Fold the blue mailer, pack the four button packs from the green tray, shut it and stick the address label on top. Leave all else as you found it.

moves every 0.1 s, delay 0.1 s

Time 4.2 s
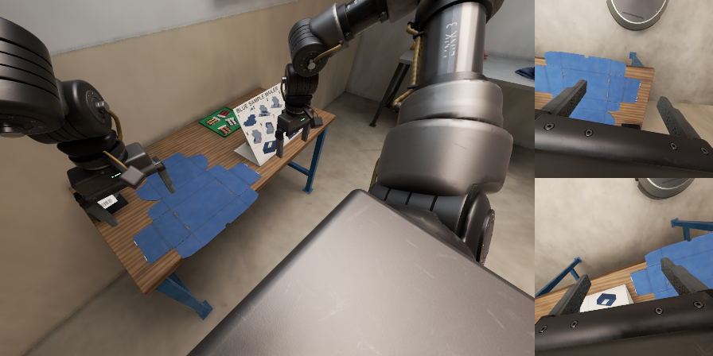C549 R521605377500600500426500432110e572498352 L435588309500600500426500433110e424483255 E457549

B500500416
B500500414
B500500411
B500500411
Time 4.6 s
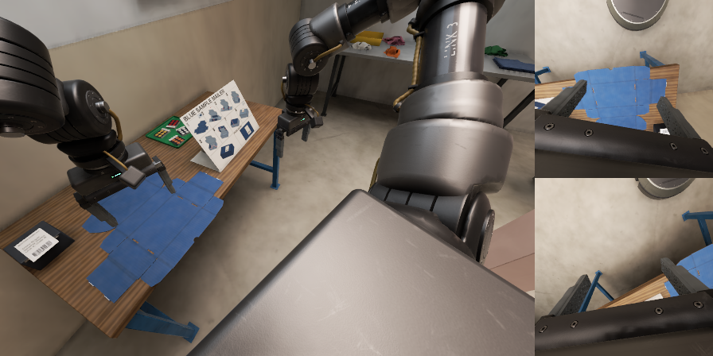C549 R521605377500600500426500432110e572498352 L435588309500600500426500433110e424483255 E457549

B500500411
B500500411
B500500412
B500500416
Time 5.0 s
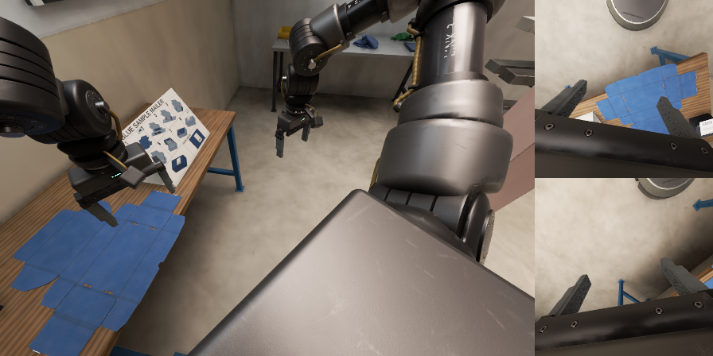C549 R521605377500600500426500432110e568498354 L435588309500600500426500433110e423483252 E457549

B500500418
B500500419
B500500421
B500500427
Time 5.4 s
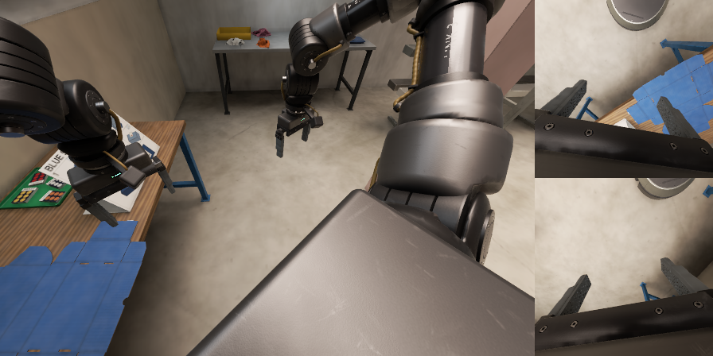C549 R521605377500600500426500432110e568498354 L435588309500600500426500433110e423483252 E457549

B500500430
B500500435
B500500439
R499499499 B500500444
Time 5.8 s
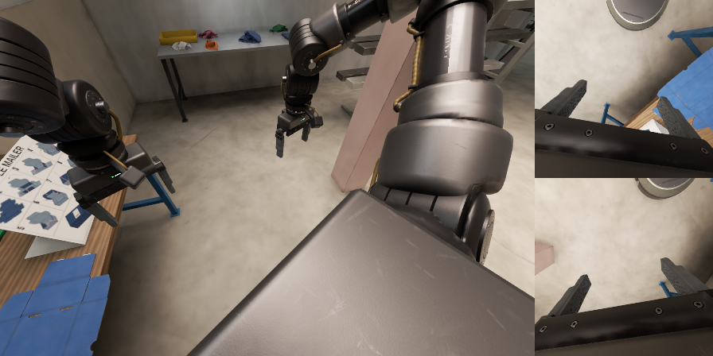C549 R521605377500600500426500432110e570498353 L435587309500600500426500433110e423483254 E457549

R499500499 B500500451
B500500456
L499500499 B500500462
R498499500 B500500468
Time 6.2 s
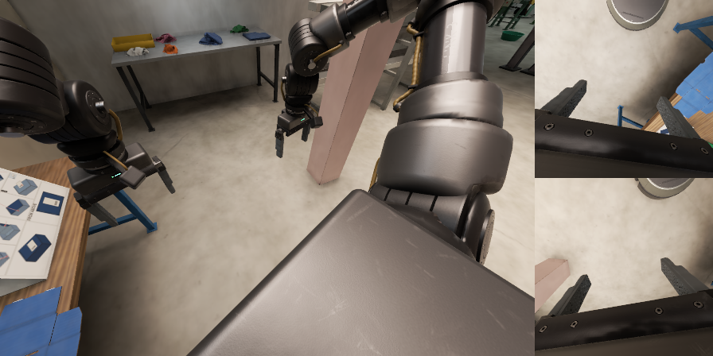C549 R521605377500600500426500432110e569498354 L435587309500600500426500433110e423483254 E457549

B500500475
B500500481
B500500488
R499500499 L498500499
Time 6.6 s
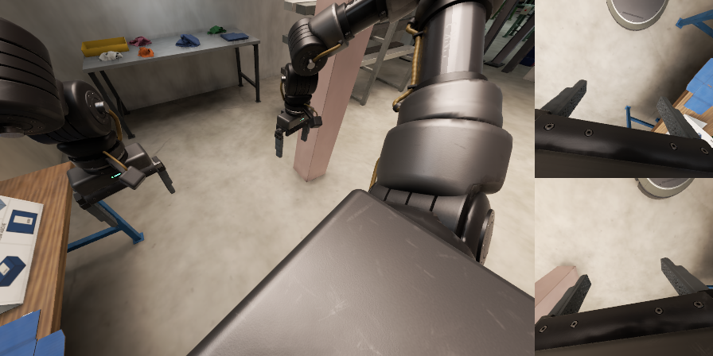C549 R521605377500600500426500432110e567498354 L435587309500600500426500433110e423483253 E457549

B507500499
B519500500
B534500500
B546500501
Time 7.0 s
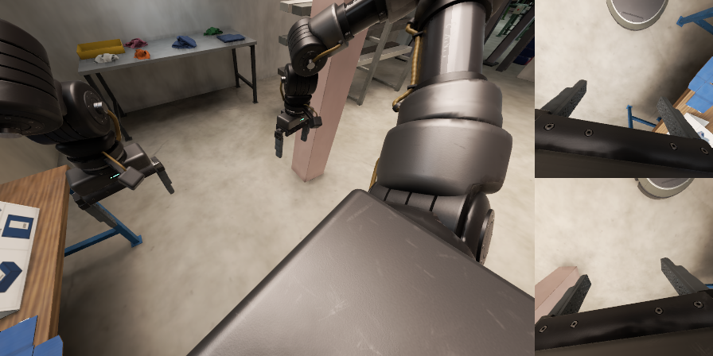C548 R520604377500600500426500432110e566498356 L434587309500600500426500432110e421483254 E457549

B555500501
L497502504 B561500500
B562500500
B559500500
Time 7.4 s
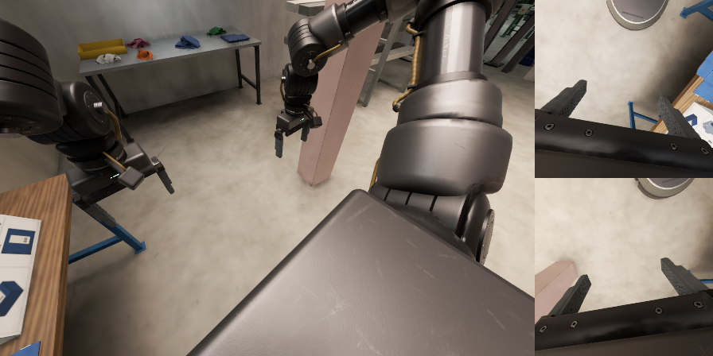C549 R521605377500600500426500432110e565498357 L435588309500600500426500432110e421483254 E457549

B551500500
B542500500
B529500500
B514500500
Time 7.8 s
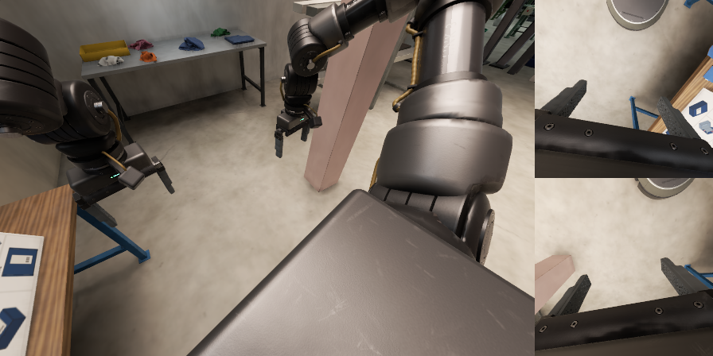C549 R521605376500600500426500432110e567498354 L435588309500600500426500433110e423483252 E457549

B503500503
B499500509
B499500517
B500500526
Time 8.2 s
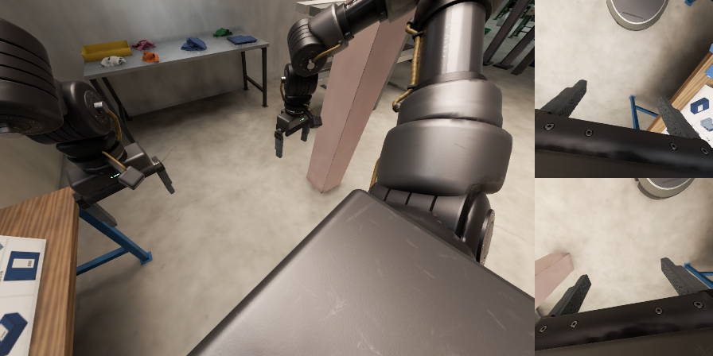C549 R521605377500600500426500432110e567498355 L435587309500600500426500433110e422483252 E457549

R495501503 L495502502 B500500534
B501500541
B500500547
B500500554
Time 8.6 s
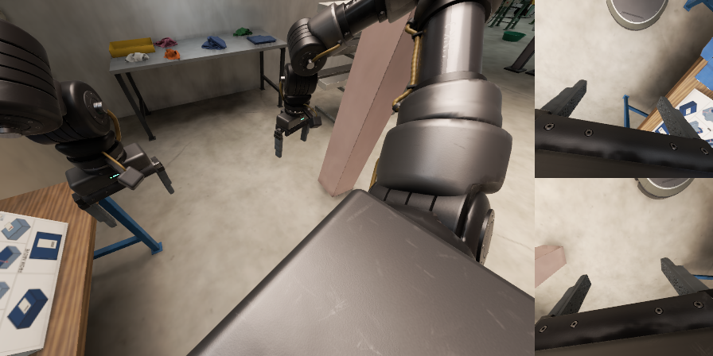C549 R521605377500600500426500432110e567498354 L434588309500600500426500432110e423483252 E457549

B500500560
R499499498 L500499498 B500500565
B500500570
B500500575
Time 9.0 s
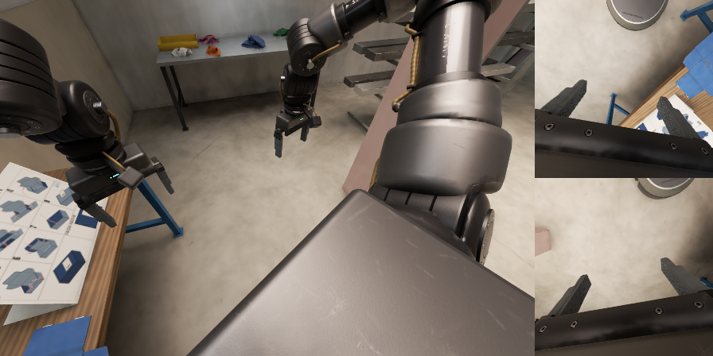C549 R520605377500600500426500432110e563498356 L434587309500600500426500433110e421483250 E457549

R499500500 B500500580
B500500581
L500499498 B500500585
B500500586
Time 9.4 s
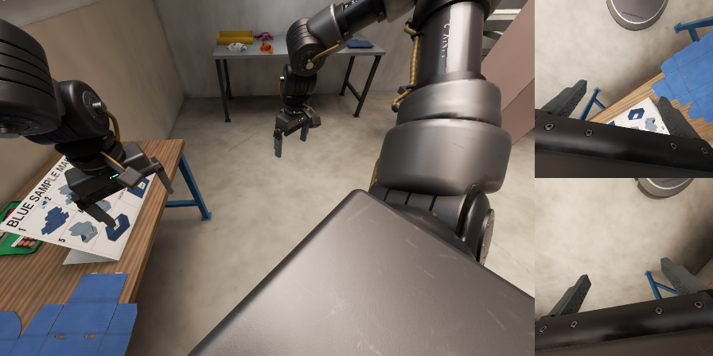C549 R520605377500600500426500432110e562498356 L434587309500600500426500433110e421483249 E457549

B500500588
B500500587
B500500588
B500500585
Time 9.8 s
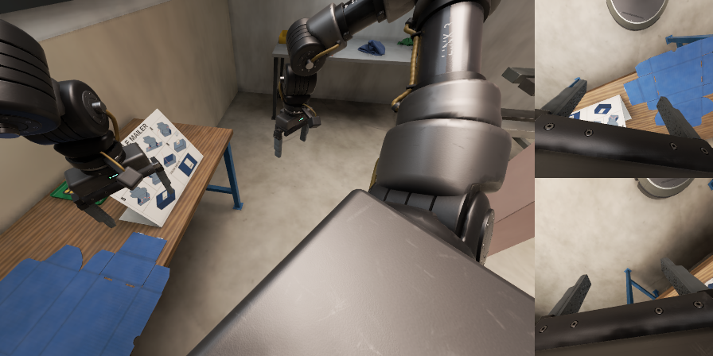C549 R520605377500600500426500432110e566498354 L434587308500600500426500433110e422483252 E457549

B500500582
B500500580
B500500576
B500500572
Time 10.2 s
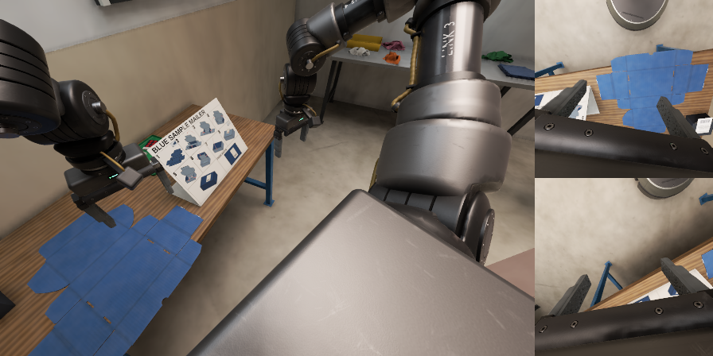C549 R520605377500600500426500432110e566498355 L434587309500600500426500433110e422483252 E457549

B500500567
B500500563
B500500556
R501500499 B500500550
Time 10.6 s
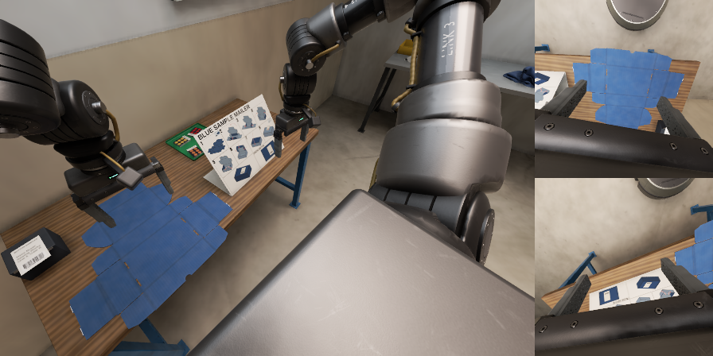C549 R520605377500600500426500432110e566498355 L434587309500600500426500433110e422483252 E457549

R502500500 B500500544
L501500500 B500500536
B500500529
B500500522
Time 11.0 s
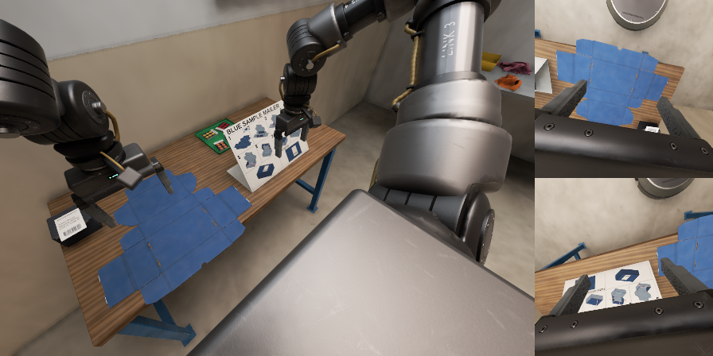C549 R520605377500600500426500432110e565498355 L434587309500600500426500433110e422483251 E457549

R501500499 L501500501 B500500513
R502500499
hold
hold
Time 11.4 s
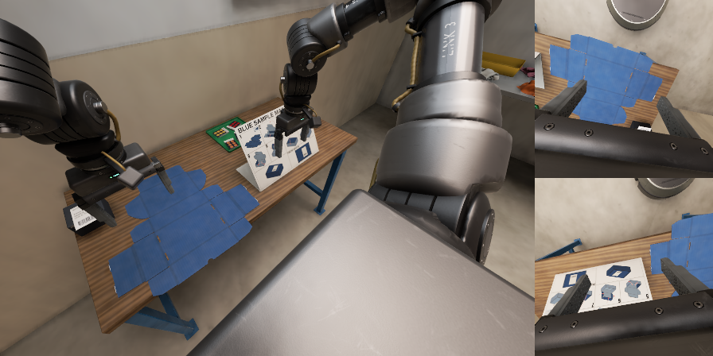C549 R521605377500600500426500432110e567498355 L435588309500600500426500433110e423483252 E457549

hold
hold
hold
E508501
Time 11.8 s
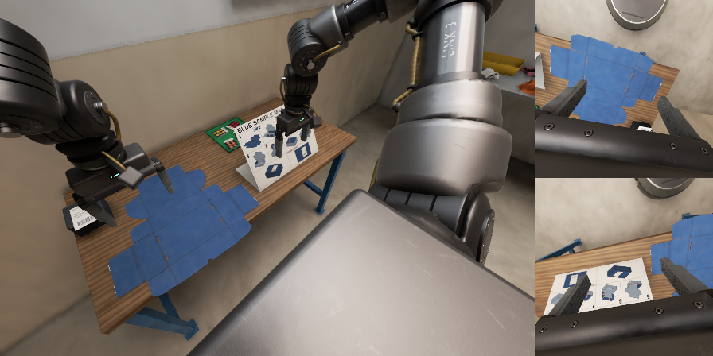C549 R521605377500600500426500432110e567498355 L434587309500600500426500433110e422483252 E457549

E531504
E565508
E598512
E619514
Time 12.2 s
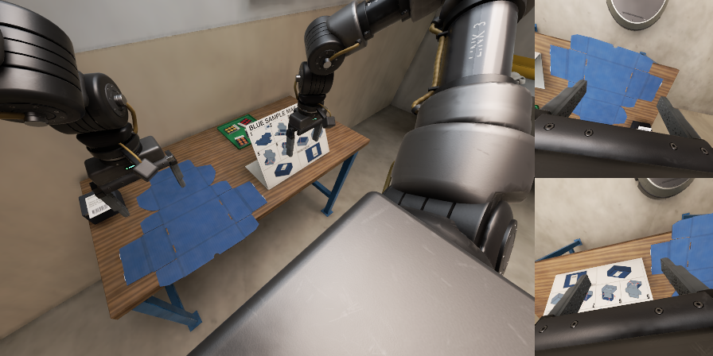C549 R535605374500600500420500440110e579498347 L443587315500600500420500440110e425483260 E463550

E622515
E608513
E577510
hold
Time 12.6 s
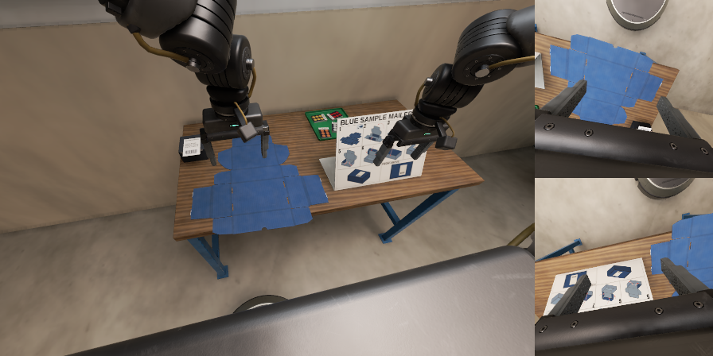C553 R599603341500600500401500485110e625497297 L489586333500600500401500485110e448482293 E491553

hold
hold
hold
hold
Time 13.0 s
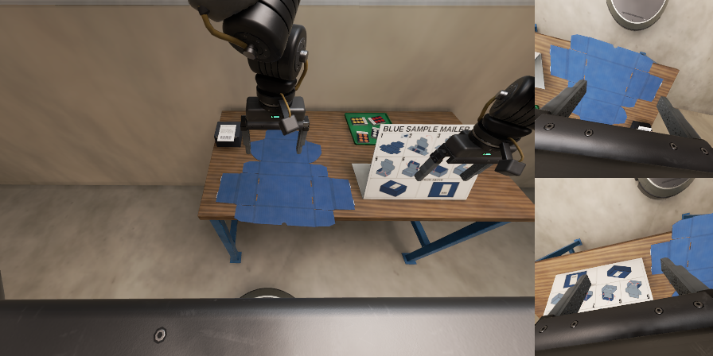C554 R614603325500600500400500500110e633497278 L505586334500600500400500501110e458481301 E500554

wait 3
R503500499
R508499498502500500500
R513499497503500499500
R519499495504500499500
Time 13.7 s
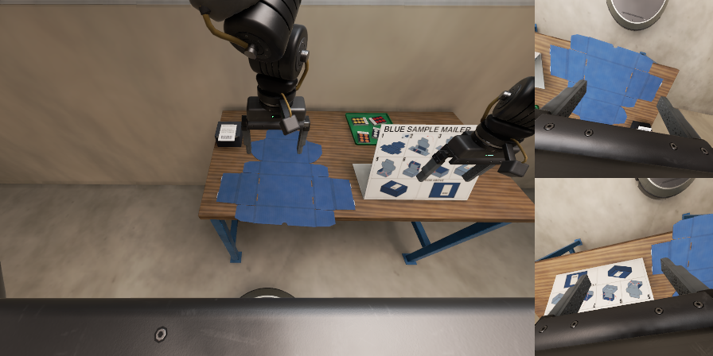C554 R616603325500600501400500500110e635497275 L505586334500600500400500501110e458481301 E500554

R523501492504500499500
R526502490506500499500
R529504488506500499500e520511469
R530508486506499499500e521515467
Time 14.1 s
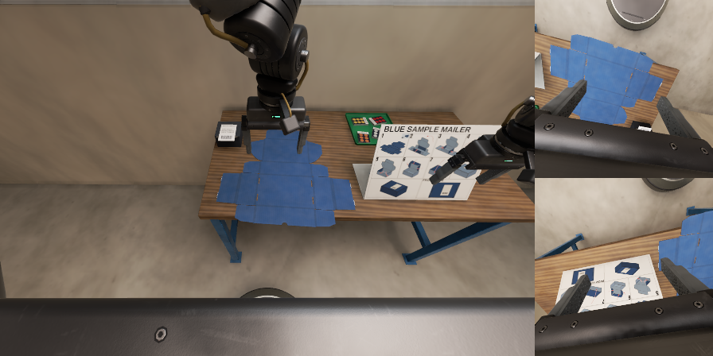C554 R624603323501600507400501500110e640499268 L505586334500600500400500501110e458481301 E500554

R528512484506498500500e522520465
R525517482507497500500e524528462
R520522483507496500500e523533465
R514528484506494500500e521538469
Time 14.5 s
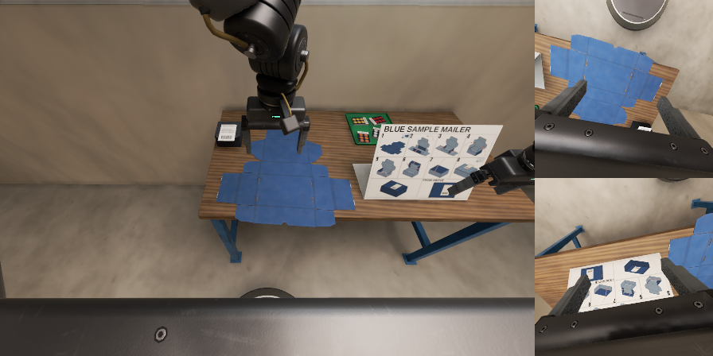C554 R635607316501599516400501498110e649507254 L505586334500600500400500501110e458481301 E500554

R505533486505492500500e520545473
R496538490505489500500e518552478
R486540495505487501500e515556484
R476542501505484501500e511558494
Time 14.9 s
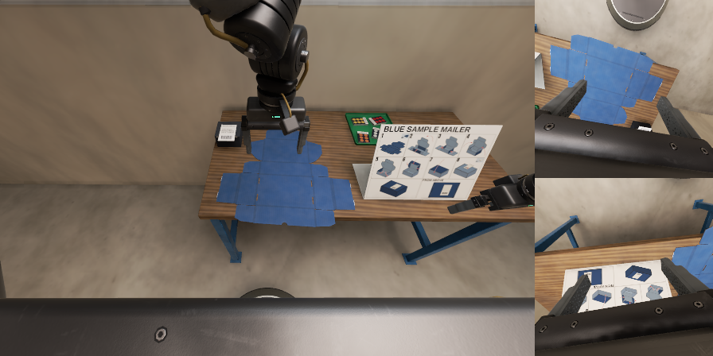C554 R637622311498597524401501485110e658530242 L505586334500600500400500501110e458482301 E500554

R466540507506482500500e507560503
R457537513506479499500
R450533518507476498500e498558520
R445528522507474497500e494553528
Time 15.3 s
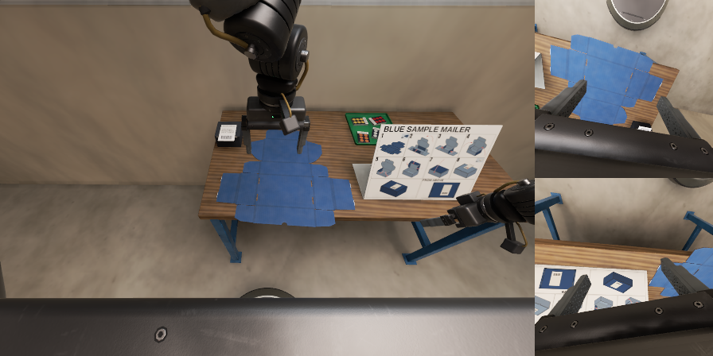C554 R626636313491595529407503464110e660548243 L505586334500600500400500501110e457482301 E500554

R440522526508471495500e490547537
R439515528509470494500e486540542
R438508529510469493500e483531546
R440502528511470491500e480523549
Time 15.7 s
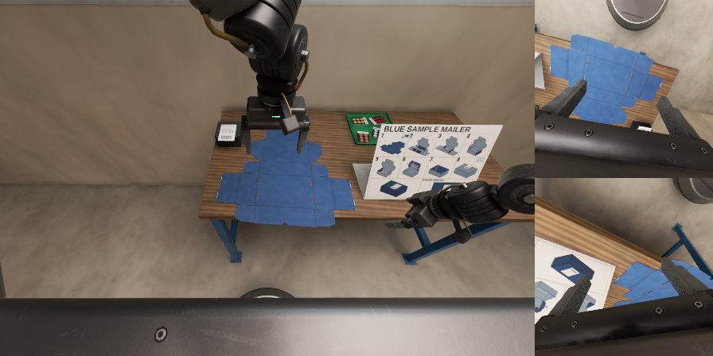C554 R601646324484592535431515429110e654570261 L505586334500600500400500501110e458481301 E500554

R443497527512470489500e478517550
R448494525512471489500e477509548
R453491523511472488500e477502547
R458488521511474488500e476497544
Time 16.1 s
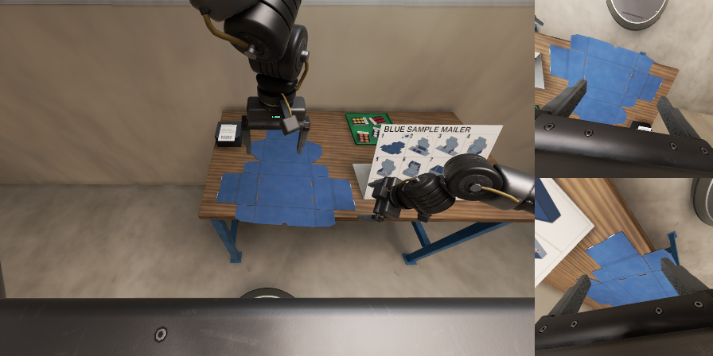C554 R579645335481589542468535412110e646574280 L505586334500600500400500501110e458481301 E500554

R464487518511477488500e477494539
R469487516511479488500e479493534
R474487514510481488500e480490531
R478488512509484490500e481488526
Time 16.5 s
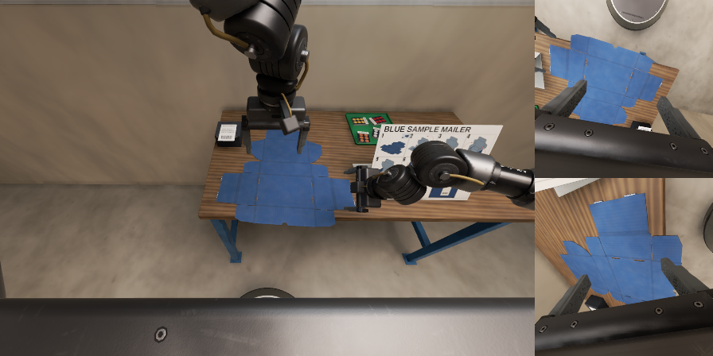C554 R566640342482585549503550414110e637571294 L505586334500600500400500501110e458481301 E500554

R483490509507487492500e486488520
R488492507506491493500e489492516
R492494505504494495500e492496511
R496497502502497497500e496498506
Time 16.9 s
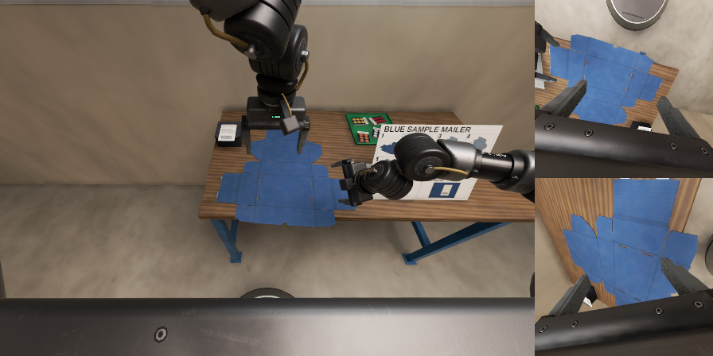C554 R560636345482583554521556420110e633568300 L505586334500600500400500501110e458481301 E500554

Re499499502
hold
R500500500
hold
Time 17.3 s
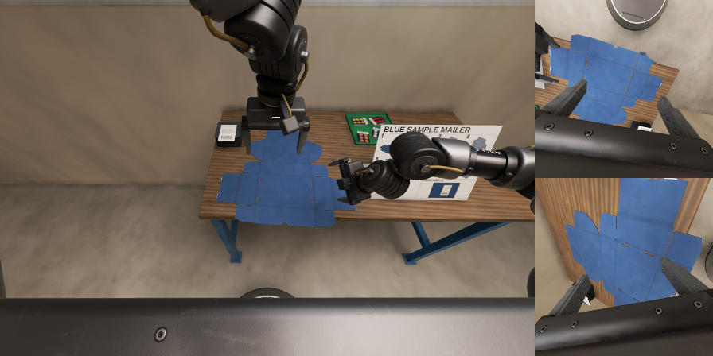C554 R559636346483582555525557422110e632568302 L505586334500600500400500501110e458482301 E500554

R499499500500500500493 L500500500500500500495
R500502500 L498504501499495497500
R500506501500499500483 L496510502498489493487
R500510501 L492518504497481489500
R499511502500500500471 L490523506495474485492
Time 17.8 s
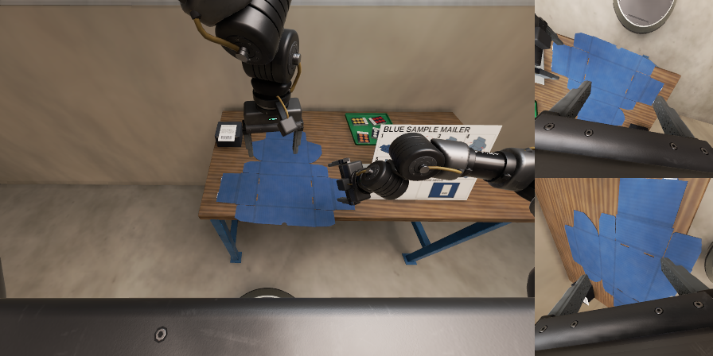C554 R559637346483582554525557422110e632568302 L504588335506600499401506491097e454483304 E500554

R499513502 L488527507493468483500e439536536
R499514503500500500471 L488528508490465482491e431547536
R500516502 L488528508488463482500e434551530
R500517502500500500483 L488527508487461483491
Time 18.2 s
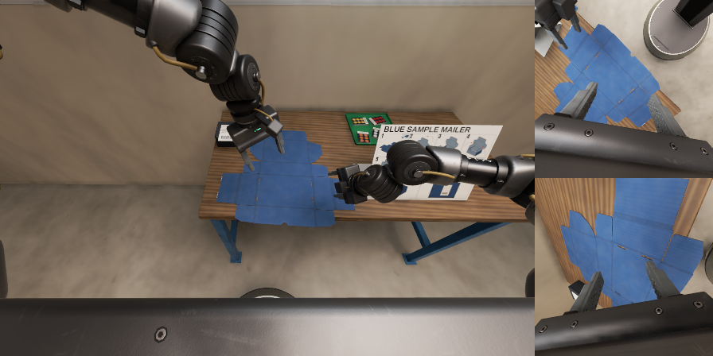C554 R559643347483582554525557422065e633573299 L499600338532595495421524444080e427500319 E500554

R501519502 L488527507485460483500
R500519502501500501483 L488527508483459484491
R500520502 L487528509481458484500
R500519502500500500486 L487528510479457485492e455549500
